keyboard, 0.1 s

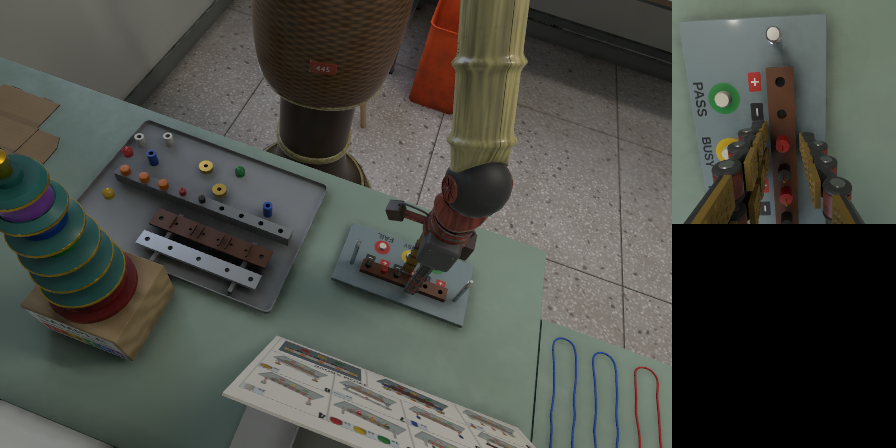R 232 695 334, 0 100 1, -33 1 -94, 29. Base. Camera 743, 11 84 53, 99 -13 0

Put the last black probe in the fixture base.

> a1 r6
